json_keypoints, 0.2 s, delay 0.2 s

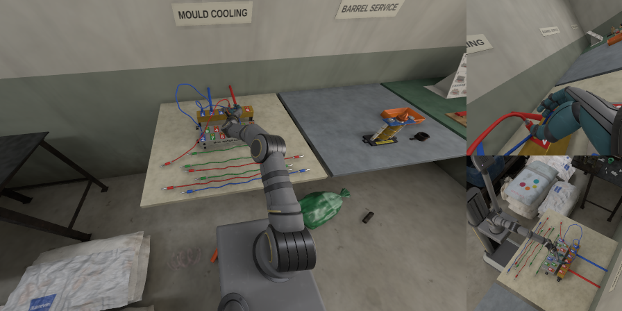R 782 38 145, 94 30 -19, 31 -95 0, 23, tips 13 21 104, 20 57 106, 6 57 105. Base. Head -9 52. Camera 13 146 674, 62 -9 -78, -15 -99 0
{"arm": {"points": [670.1, 2.0, 167.0, 775.6, 58.7, 144.6, 789.0, 17.3, 144.7], "thumb": [13.2, 21.1, 104.4], "index": [20.3, 57.1, 105.8], "middle": [5.7, 57.3, 105.4]}, "base": [0.0, 0.0, 0.000], "head": [-0.149, 0.899]}

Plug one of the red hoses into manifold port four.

{"arm": {"points": [669.6, 5.7, 162.2, 776.8, 60.9, 143.8, 789.4, 19.3, 144.0], "thumb": [13.0, 21.3, 104.4], "index": [20.4, 56.7, 106.0], "middle": [5.6, 57.4, 105.5]}, "base": [0.2, 0.0, 0.000]}
